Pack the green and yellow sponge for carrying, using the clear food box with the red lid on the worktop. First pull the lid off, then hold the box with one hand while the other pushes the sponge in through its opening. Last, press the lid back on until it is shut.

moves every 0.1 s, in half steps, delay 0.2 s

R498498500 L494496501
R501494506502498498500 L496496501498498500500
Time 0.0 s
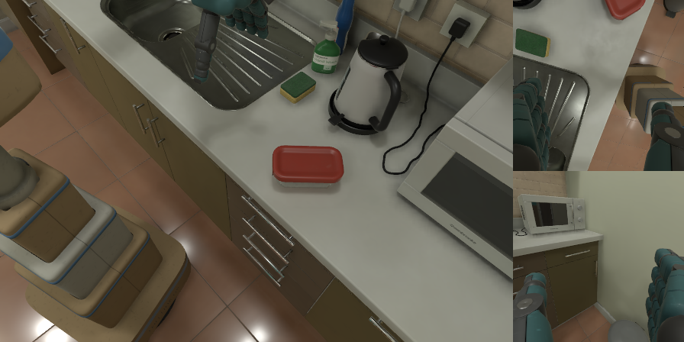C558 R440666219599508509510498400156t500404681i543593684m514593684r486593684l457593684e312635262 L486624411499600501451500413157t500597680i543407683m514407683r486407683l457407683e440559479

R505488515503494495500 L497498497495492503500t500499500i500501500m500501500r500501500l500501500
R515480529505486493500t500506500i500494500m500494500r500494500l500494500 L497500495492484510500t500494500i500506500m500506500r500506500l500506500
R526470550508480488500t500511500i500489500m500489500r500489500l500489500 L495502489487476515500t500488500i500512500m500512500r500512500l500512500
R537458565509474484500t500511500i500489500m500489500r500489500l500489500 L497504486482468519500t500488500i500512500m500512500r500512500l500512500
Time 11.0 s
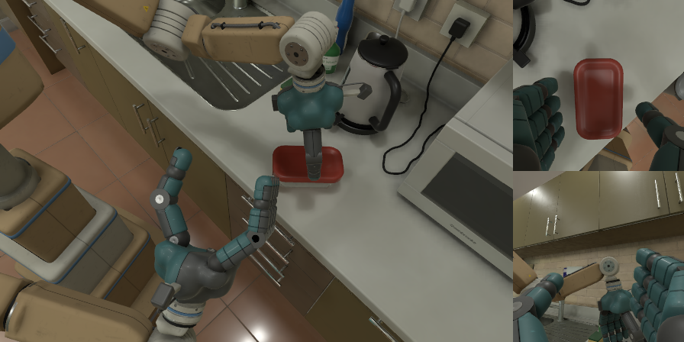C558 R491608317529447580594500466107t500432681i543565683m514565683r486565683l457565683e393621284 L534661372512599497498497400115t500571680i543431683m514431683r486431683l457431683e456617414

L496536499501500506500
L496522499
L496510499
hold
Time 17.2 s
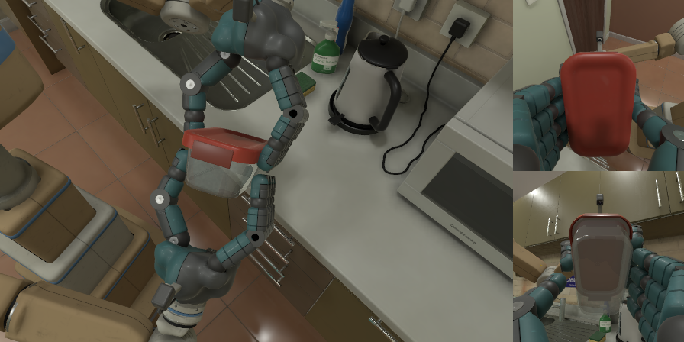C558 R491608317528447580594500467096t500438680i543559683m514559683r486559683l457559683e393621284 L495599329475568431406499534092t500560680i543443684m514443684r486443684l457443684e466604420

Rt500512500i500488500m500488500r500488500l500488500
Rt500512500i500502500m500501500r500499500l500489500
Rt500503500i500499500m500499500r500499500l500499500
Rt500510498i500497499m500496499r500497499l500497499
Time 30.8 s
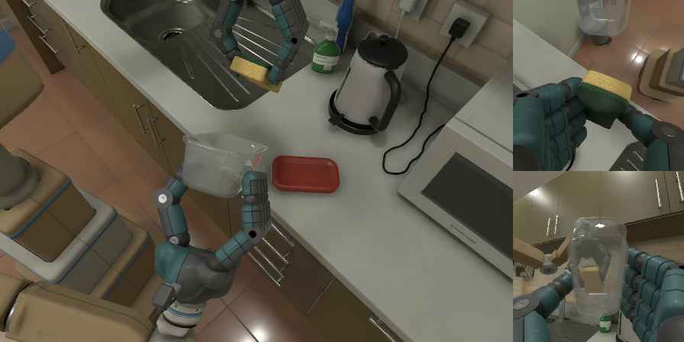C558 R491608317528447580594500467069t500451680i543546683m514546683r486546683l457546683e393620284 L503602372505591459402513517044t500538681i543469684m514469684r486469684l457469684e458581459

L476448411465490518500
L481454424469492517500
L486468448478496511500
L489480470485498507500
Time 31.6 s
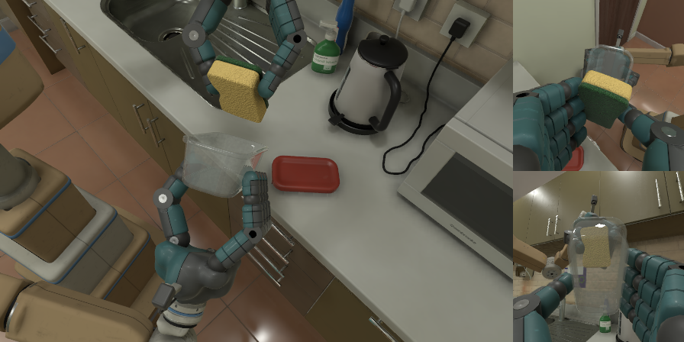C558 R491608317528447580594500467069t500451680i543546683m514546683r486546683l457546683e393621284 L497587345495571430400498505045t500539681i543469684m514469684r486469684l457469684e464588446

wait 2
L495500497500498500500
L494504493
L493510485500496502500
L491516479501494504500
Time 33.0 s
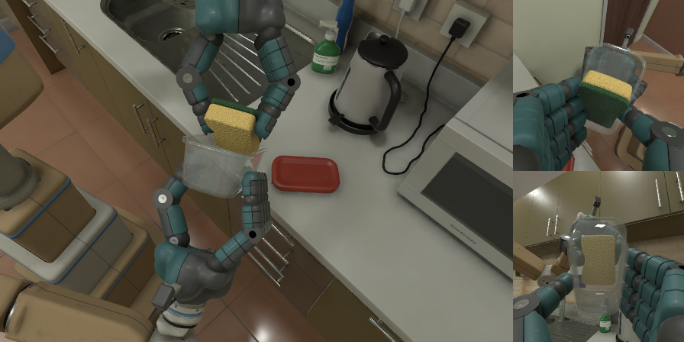C558 R490608317528447580594500467069t500451680i543546683m514546683r486546683l457546683e393620284 L495597336499572431400493495045t500539681i543469684m514469684r486469684l457469684e463601434

L497498495t500510500i500485500m500485500r500485500l500485500
L495498495t500510500m500487500
Lt500511499m500490499
Lt500511500m500496500
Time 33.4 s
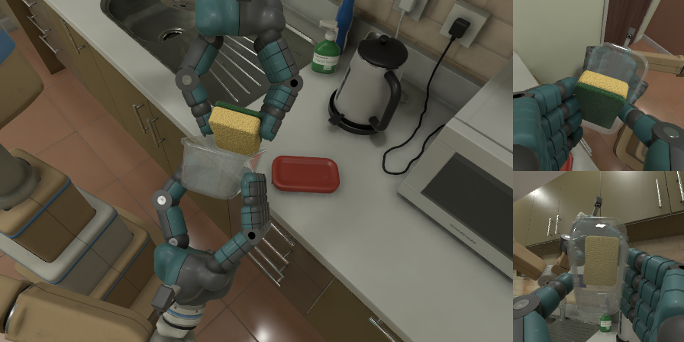C558 R490608317527447580595500468069t500451680i543546683m514546683r486546683l457546683e393620283 L496597336499573431400493494057t500542680i543460684m514460684r486460684l457460684e463602434

Lt500511500m500499500
Lt500510500
hold
Lt500508501
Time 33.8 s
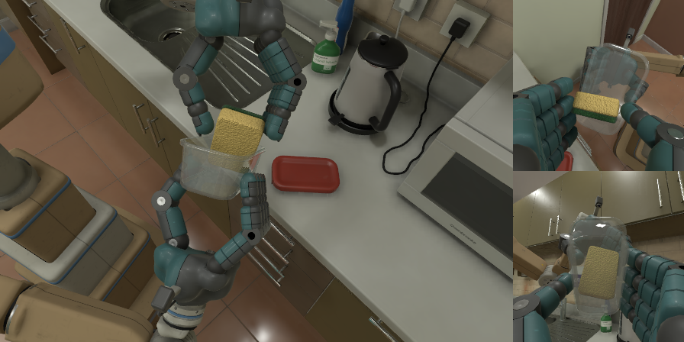C558 R490609317527447581595499468069t500451680i543546683m514546683r486546683l457546683e394620283 L495597336499573431400493494070t500549680i543453684m514453684r486453684l457453684e463602434

hold
hold
hold
L495492503502502498500t500501501
L491484512499506496500t500499501
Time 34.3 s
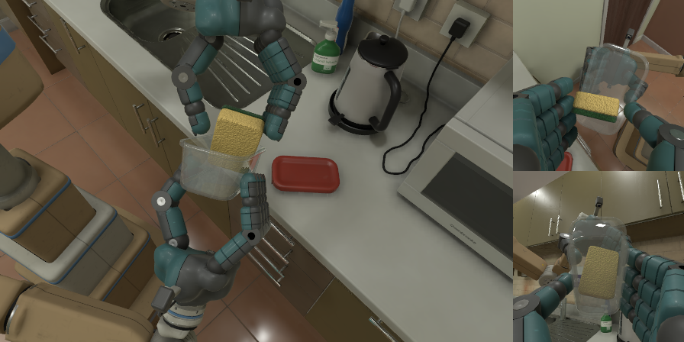C558 R490608317527447581595499468069t500451680i543546683m514546683r486546683l457546683e394620283 L495597336498572431400492495075t500554680i543453684m514453684r486453684l457453684e463602434

L479484517497520495500t500497500
L464486521494534493500t500496500
L455490516492540492500
L455494510492540492500
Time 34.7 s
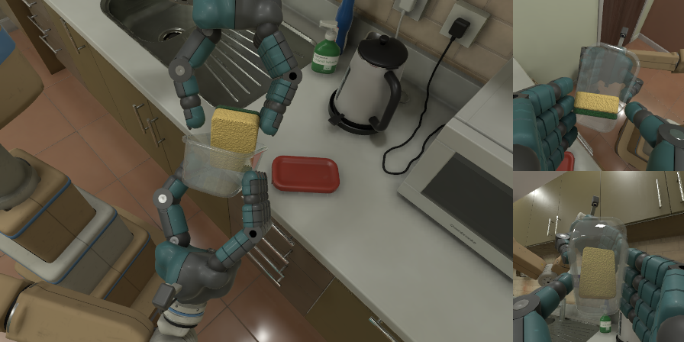C558 R491608317528447580595500467069t500451680i543546683m514546683r486546683l457546683e393620284 L492595338492571430400495506075t500554681i543453684m514453684r486453684l457453684e463598439

L463504498495530495500
L472516484498516498500
L478524474500508500500
L481528469m500502499r500502499
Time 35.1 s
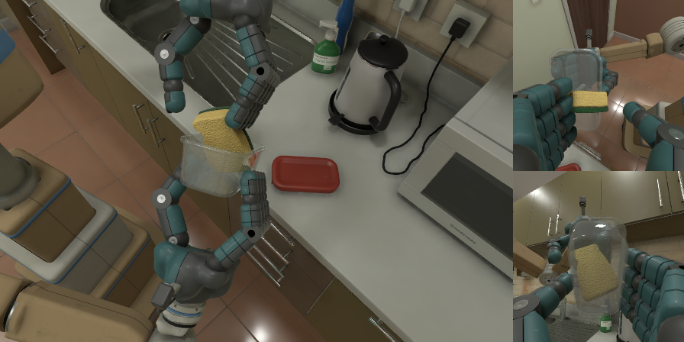C558 R490608317527447581595499468069t500451680i543546683m514546683r486546683l457546683e393620284 L484595339479568430405501530075t500552681i543452684m514452684r486452684l457452684e462600438

L481528469
L482526475m500503499r500503499
L486516485i500502500l500502500
Lm500504499r500504499
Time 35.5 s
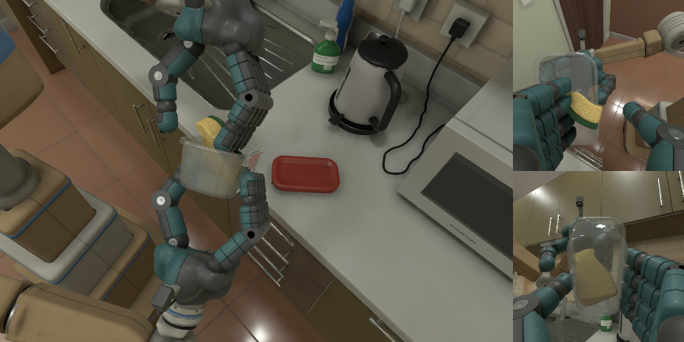C558 R490609317527448581595499468069t500450680i543545683m514545683r486545683l457545683e393620284 L482601333478568430405502532075t500552681i543451684m514451684r486451684l457451684e460608430

L496492511
L504478526t500503500i500497500m500500499r500499500l500497500
L515466531t500509499i500492500m500493500r500493500l500492500
L526458531t500514499i500487500m500486500r500486500l500487500
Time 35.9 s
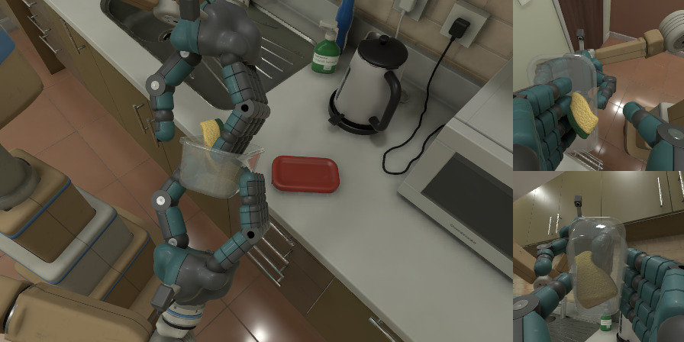C558 R490609317527448581595499468069t500450680i543545683m514545683r486545683l457545683e393620284 L482601333478568430405502532075t500552681i543451683m514451683r486451683l457451683e460608431

L542454521t500518499i500484500m500480499r500480499l500484500
L554456510t500517500i500485500m500478499r500482500l500485500
L548464505i500491500m500487500r500490500
L533472503m500496500
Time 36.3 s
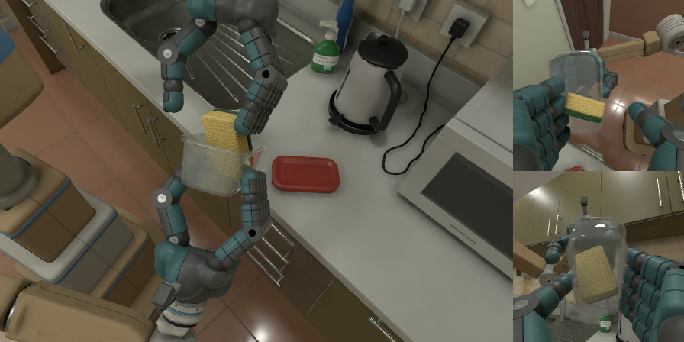C558 R491608317528448581595500467069t500450680i543545683m514545683r486545683l457545683e394620284 L490592340477568431406501533104t500565680i543435683m514435683r486435683l457435683e466596435

L515482503r500500501
Lm500501500r500501500
hold
hold
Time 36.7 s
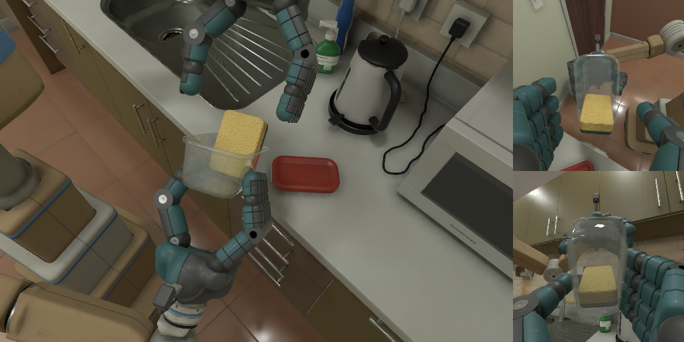C558 R491608317528447580594500467069t500450680i543545683m514545683r486545683l457545683e393621284 L497588340476568431406501533120t500573681i543428683m514428683r486428683l457428683e468592433

hold
hold
L497498497
hold
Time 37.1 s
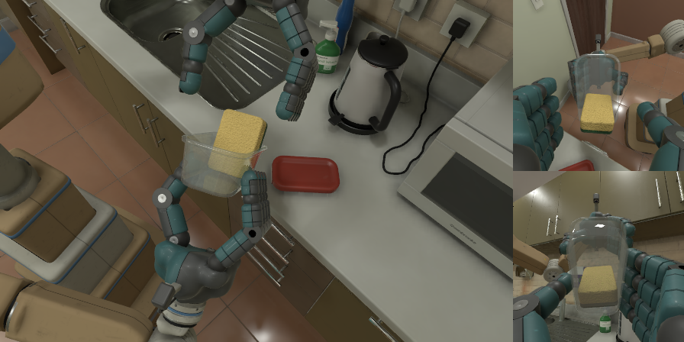C558 R491608317528447580594500467069t500450680i543545683m514545683r486545683l457545683e393621284 L497588340477568431405501533120t500574681i543429683m514429683r486429683l457429683e468593433

hold
hold
L494504512t500495500i500506500m500506500r500506500l500506500
L496514526t500490500i500512500m500512500r500512500l500512500
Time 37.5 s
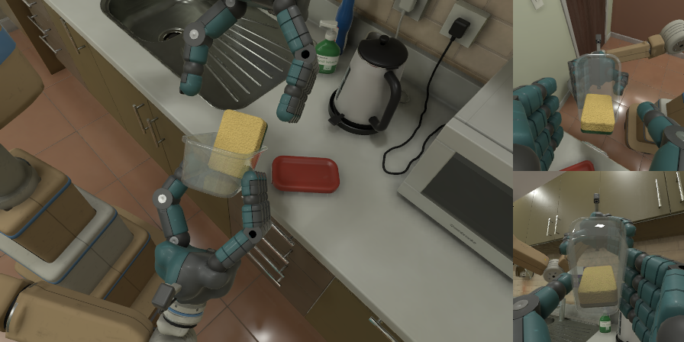C558 R491608317528447580594500467069t500450680i543545683m514545683r486545683l457545683e393621284 L497588340477568431405501533120t500574681i543429683m514429683r486429683l457429683e468593433

L494526546t500489500i500512500m500512500r500512500l500512500
L495536561t500489500i500512500m500512500r500512500l500512500
L495546567t500489500i500512500m500512500r500512500l500512500
L495554567t500489500i500511500m500511500r500511500l500511500
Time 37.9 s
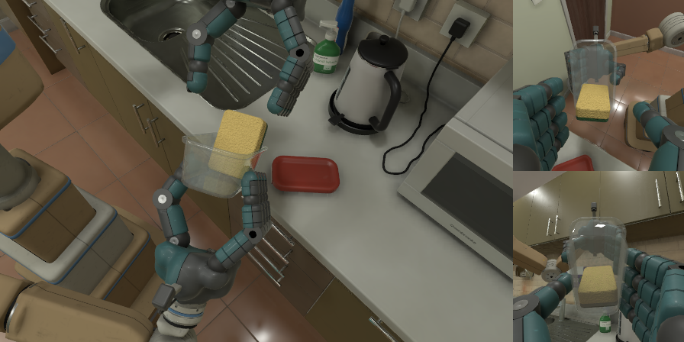C558 R491608317528447580594500467069t500450680i543545683m514545683r486545683l457545683e393621284 L497594349477568431405501533098t500565681i543441683m514441683r486441683l457441683e463592445

L493560561t500489500i500505500m500505500r500505500l500505500
L493560553t500496500i500504500m500504500r500504500l500504500
L491558531t500495500
L487552505t500498500i500501500m500501500r500501500l500501500
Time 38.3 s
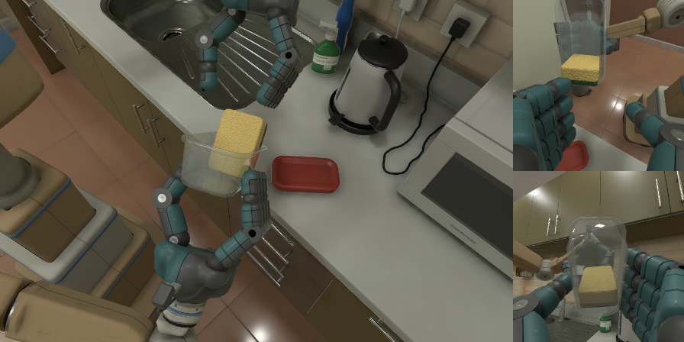C558 R490608317528447580594500467069t500450680i543545683m514545683r486545683l457545683e393620284 L496607363477568431406501533078t500554681i543450683m514450683r486450683l457450683e453590460

L483540479t500491499i500504500m500504500r500504500l500504500
L481524463t500499500i500501500m500501500r500501500l500501500
L482500459t500494499i500503500m500503500r500503500l500503500
R494494499 L481480461502502500500t500501500i500499500m500499500r500499500l500499500
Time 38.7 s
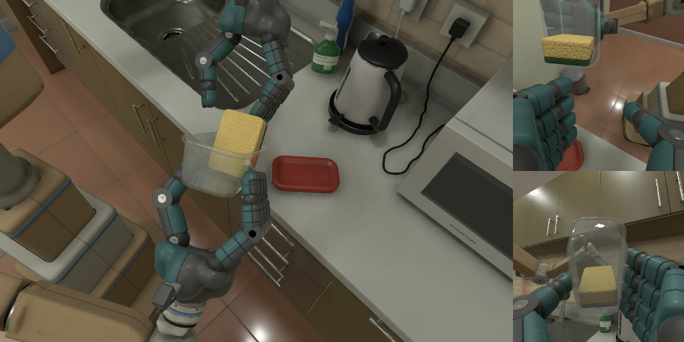C558 R491608317528447580594500467069t500450680i543545683m514545683r486545683l457545683e393620284 L493617361476568431406501533072t500551680i543453683m514453683r486453683l457453683e450596459

L482468465
L484464467500500500500t500501500i500499500m500499500r500499500l500499500
L482462467
L482464467
